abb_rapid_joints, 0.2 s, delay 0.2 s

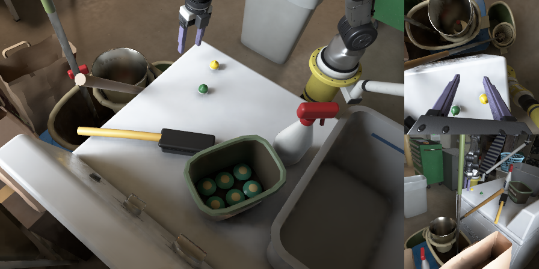R joints 2 25 9 84 -2 56 -121, 501 -22 978, 11 -3 -99, -86 -50 -8, 52. Camera 591 666 1637, -11 -49 -86, -99 13 5
MoveAbsJ [1.7,25.1,8.6,84.1,-2.0,55.9,-120.6], vmax, fine, tool0;
g_MoveTo 52.4;

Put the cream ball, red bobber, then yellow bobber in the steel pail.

MoveAbsJ [-2.3,17.9,10.3,92.4,-0.4,59.0,-116.5], vmax, fine, tool0;
